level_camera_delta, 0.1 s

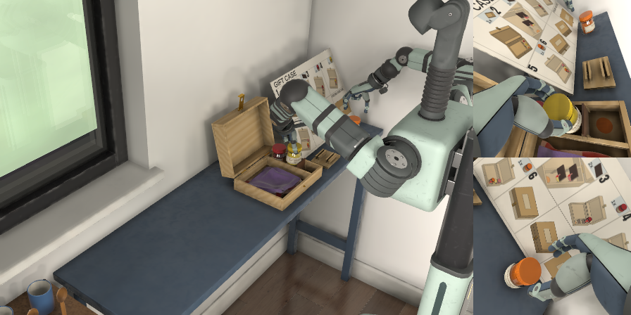R 475 1010 1960, -2 100 -2, -93 -2 38, 63, tips 12 2 104, 20 77 105, 5 76 105, -9 34 55. L 221 1023 1686, 30 95 -4, 2 -5 -100, 40, tips 13 -13 105, 20 -65 105, 6 -65 105, -9 -36 47. Base. Camera 1119, 1 54 84, 100 -2 0

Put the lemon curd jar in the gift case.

R500500500t500499500i500500500m500500500r500500500 L500505500500500500485t502482497i498510499m500508498r500500500 B500500500
